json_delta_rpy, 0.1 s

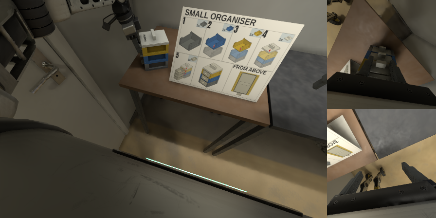R 446 -389 1067, 5 -1 -100, -22 -98 0, 110. L 606 303 964, 10 -19 -98, 87 49 0, 46. Base. Head 17 60. Camera 104 19 1340, 47 15 -87, 30 -96 0

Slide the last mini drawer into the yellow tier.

{"left": {"position": {"x": 0.3, "y": -1.1, "z": 0.1}}}
